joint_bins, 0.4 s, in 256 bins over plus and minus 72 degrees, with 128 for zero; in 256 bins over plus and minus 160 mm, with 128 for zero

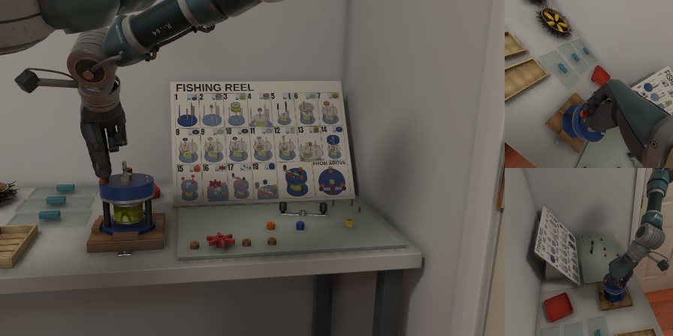R joints 111 58 -129 125 -130 52 -112, 489 -173 136, -3 -10 -99, 97 23 -5, 10, tips 12 29 126, 19 53 126, 4 55 124, -10 40 67, -21 39 60. Torso joints 768. Base. Camera -369 -320 361, 96 -14 -26, -14 -99 1

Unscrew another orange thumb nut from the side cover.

111 110 150 127 128 187 198 0 129 133 127 128 128 128 128 128 128 128 128 128 128 128 128 128 128 128 128
